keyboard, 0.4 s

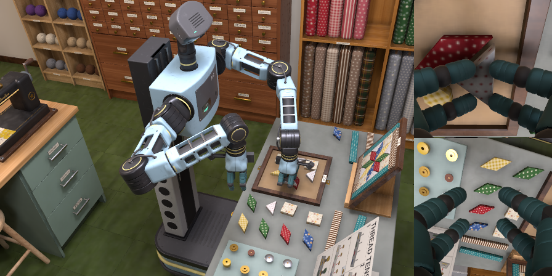R 4 987 944, 0 100 0, 12 0 99, 30, tips 19 -23 131, 19 23 131, -19 23 131, -19 -23 131. L 197 1216 1141, 0 100 0, -38 0 -92, 10, tips 19 12 109, 19 -14 109, -19 -13 109, -19 13 109. Base. Camera 1250, -6 64 76, 100 10 0

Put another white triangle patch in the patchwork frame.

L> f8 x10
